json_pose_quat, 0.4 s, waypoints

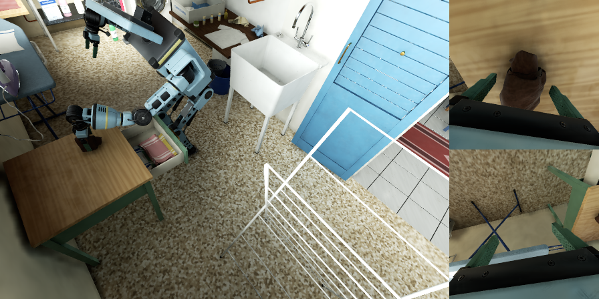R 406 -316 962, 41 0 -91, 0 100 0, 110. L 672 172 754, 4 -2 -100, 38 92 0, 110. Base. Camera 640 1185 1806, -43 -40 -81, -77 63 10
{"right": {"position": [0.406, -0.316, 0.962], "rotation": [0.212, 0.000, 0.977, 0.002], "gripper": 0.110}, "left": {"position": [0.672, 0.172, 0.754], "rotation": [0.023, 0.194, 0.981, -0.007], "gripper": 0.110}, "base": [0.000, 0.000, 0.000]}

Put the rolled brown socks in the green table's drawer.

{"left": {"position": [0.672, 0.172, 0.728]}}
